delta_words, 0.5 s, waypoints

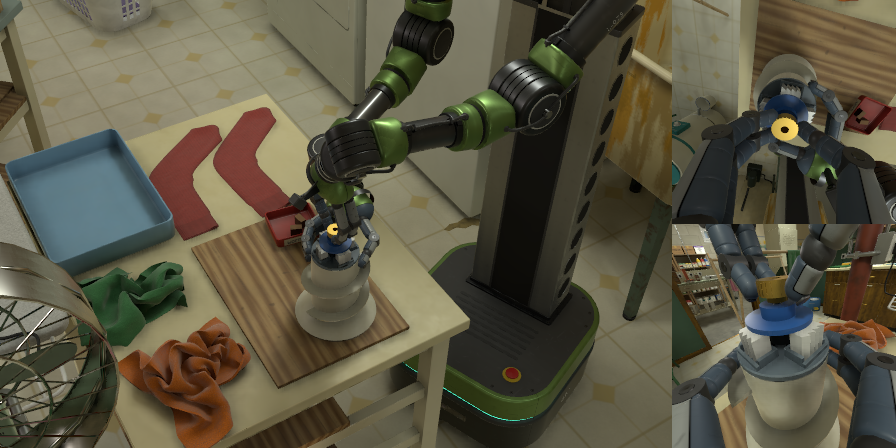R -6 1152 1108, -24 17 -96, -97 0 24, 81, tips 0 -50 145, 12 49 146, -12 49 146. L -6 1080 1104, 7 100 -1, -60 5 80, 19, tips 0 21 144, 12 -15 146, -12 -14 146. Base. Camera 1309, 0 70 72, 100 0 0

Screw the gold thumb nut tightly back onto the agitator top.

R right 1 down 3 away 1 tipaway 0 close 14t500525498i500479498m500479499 L left 1 up 1 away 1 tipaway 1 ccw 8 tipleft 1 open 5t500503500i500497500m500497500 B500500500
